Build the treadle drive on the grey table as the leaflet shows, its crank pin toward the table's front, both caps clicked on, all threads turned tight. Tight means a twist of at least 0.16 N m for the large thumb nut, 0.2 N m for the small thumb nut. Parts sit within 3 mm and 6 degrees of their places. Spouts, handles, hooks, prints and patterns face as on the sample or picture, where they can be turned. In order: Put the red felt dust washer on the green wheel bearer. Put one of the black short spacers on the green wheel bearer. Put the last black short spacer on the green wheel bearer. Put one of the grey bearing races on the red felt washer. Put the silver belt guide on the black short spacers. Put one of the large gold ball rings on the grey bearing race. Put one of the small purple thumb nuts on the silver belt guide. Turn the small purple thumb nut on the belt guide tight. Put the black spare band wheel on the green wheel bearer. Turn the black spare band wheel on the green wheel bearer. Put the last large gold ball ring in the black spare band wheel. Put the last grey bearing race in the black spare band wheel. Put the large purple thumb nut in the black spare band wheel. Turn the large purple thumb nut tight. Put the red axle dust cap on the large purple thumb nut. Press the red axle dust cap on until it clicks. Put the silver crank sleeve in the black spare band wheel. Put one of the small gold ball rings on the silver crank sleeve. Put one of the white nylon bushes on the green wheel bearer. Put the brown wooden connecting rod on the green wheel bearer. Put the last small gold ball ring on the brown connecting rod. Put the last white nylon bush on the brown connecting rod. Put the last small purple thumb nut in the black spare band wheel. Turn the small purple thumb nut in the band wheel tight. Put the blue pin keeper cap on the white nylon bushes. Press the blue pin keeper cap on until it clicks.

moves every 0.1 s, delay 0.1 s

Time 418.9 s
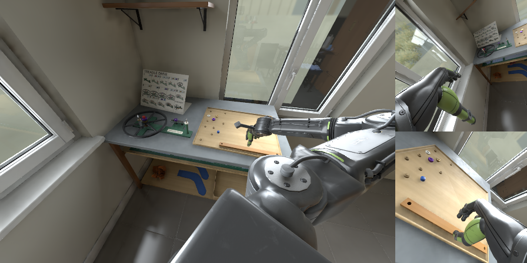C542 R569637378500600500528500596032t515523624i524570625m506570626r490540566l479539560e605550304 L420528210490596525535527410096t515512623i521394624m504394625r487393622l472396602e401546138 E452542

R499509500
hold
hold
hold
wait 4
R504505499499499499500
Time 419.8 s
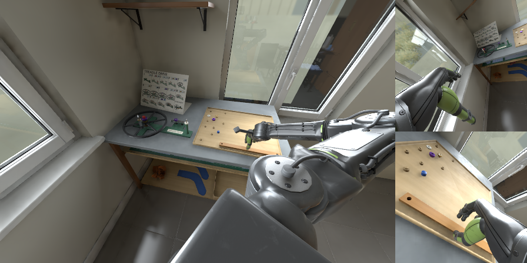C542 R570640378500600500528500596032t515523624i524570625m506570626r490540566l479539560e605551305 L420528210490596525535527410096t515512623i521394624m504394625r487393622l472396602e401546138 E452542

R507511499
R506515500
R502516500
R500513500
R499509499
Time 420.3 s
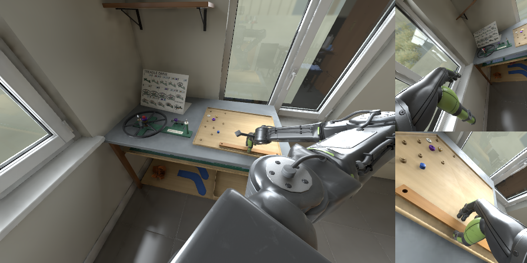C542 R572647378500600499527500596032t515523624i524570625m506570626r490540566l479539560e604552308 L420528210490596525535527410096t515512623i521394624m504394625r487393622l472396602e401546138 E452542

R499504500
hold
hold
hold
R499502500t500504500i500496500m500494499
R499501499
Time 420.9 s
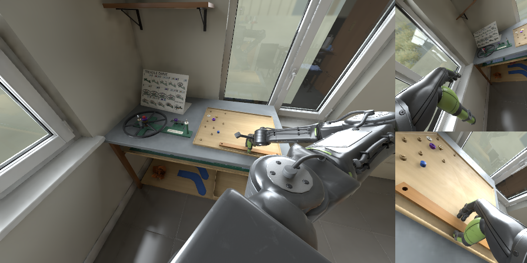C542 R572648378500600500527500596032t515523624i523570625m506570626r490540566l479539560e604552308 L420528210490596525535527410096t515512623i521394624m504394625r487393622l472396602e401546139 E452542

Rm500495500
R499501500t501504500i500495500m500496500
Rt501504500i500495500m500501500
Rt501500500i500495500m500501500
Ri500495500
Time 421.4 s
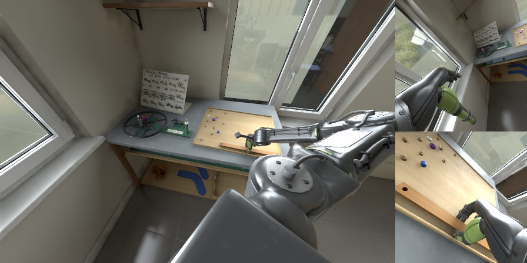C542 R572648378500600500527500596025t514526624i524565625m506565625r490540566l479539560e604552308 L420528210490596525535527410096t515512623i521394624m504394625r487393622l472396602e401546139 E452542

Rt501506499i500497499m500497499
Rt501515497i499494498m499493498r500500497l500500498
Rt502523493i499491496m499489496l500500497
Rt502523493r500500497
Ri498490497r500500497l501501497
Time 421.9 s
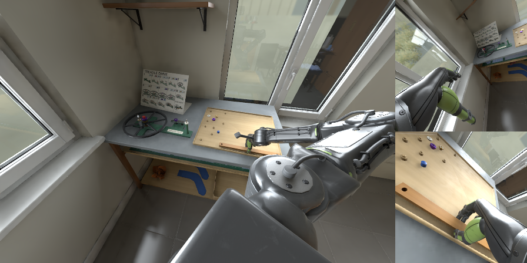C542 R572648378500600500527500596021t514527624i524563625m506563625r490540564l479539557e604552308 L420528210490596525535527410096t515512623i521394624m504394625r487393622l472396602e401546139 E452542

Ri498490497m500490496r500500497
Rr500500497l501501498
Rr500500497l500500498
R500497501
R500491501r500501497l500500498
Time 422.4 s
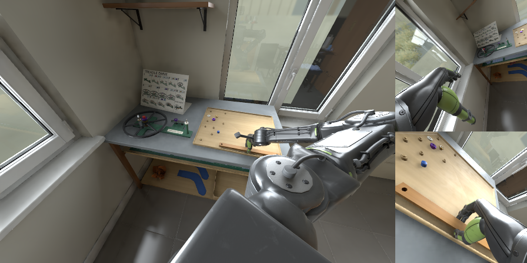C542 R572648378500600499527500596021t514528624i523563625m506563625r490540559l479540554e604552308 L420528210490596525535527410096t515512623i521394624m504394625r487393622l472396602e401546139 E452542

R499479500
R498468500e506492485
R495459501r499501499l500501499
R489455501
R477461503500499500500
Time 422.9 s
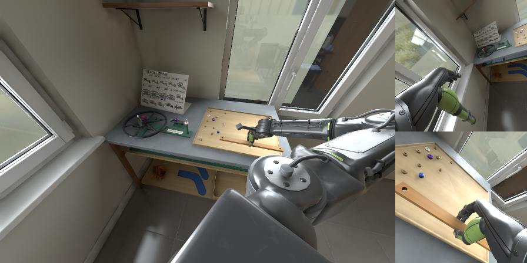C542 R571633378501600500527500596021t514528624i523563625m506563625r490541557l479541552e606548302 L420528210490596525535527410096t515512623i521394624m504394625r487393622l472396602e401546139 E452542

R464472505500498500500r500501499l500501499
R453483507500498500500
R446489507500497500500
R445492507500497500500
R445492507500498501500
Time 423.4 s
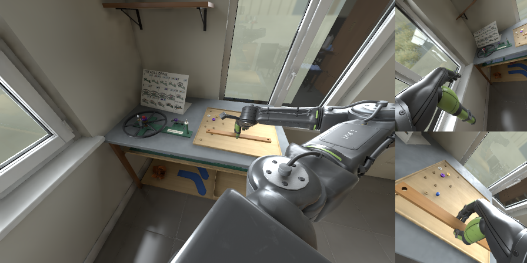C542 R545621381501600500522500597021t514528624i523563625m506563625r490542556l478542551e600549314 L420528210490596525535527410096t515512623i521394624m504394625r487393622l472396602e401546138 E452542

R445491506500498501500
R445491506500497500500
R445491507500497500500
R445492507500497500500
R445492506500497500500
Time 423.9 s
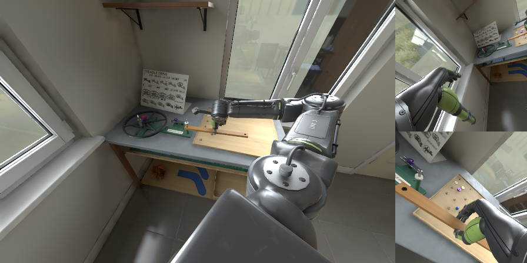C542 R519616384500600500518500598021t514528624i523563625m506563625r490542556l478542551e587553331 L420528210490596525535527410096t515512623i521394624m504394625r487393622l472396602e401546138 E452542

R446491506500498500500e458506530
R446491506500498500500e456503527
R447491506501497500500e454502523
R450492505e458503518
R456492504500498501500e460501514
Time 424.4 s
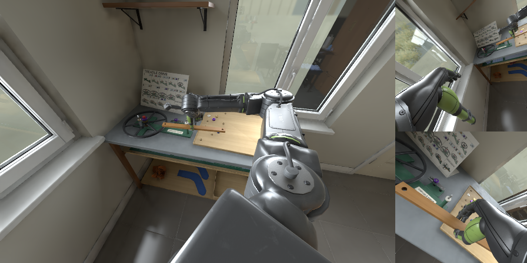C542 R489612387501600500513500599021t514528624i523563625m506563625r490542556l478542551e564557346 L420528210490596525535527410096t515512623i521394624m504394625r487393622l472396602e401546138 E452542

R467494503500498501500
R479496502
R490497501
hold
hold
